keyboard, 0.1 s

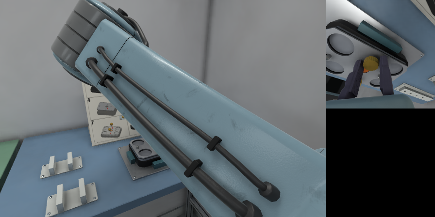R -31 301 572, 0 100 -1, 30 1 96, 31. Base. Camera 361, 0 34 94, 100 -1 0

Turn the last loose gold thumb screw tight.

> a3 r1 q13
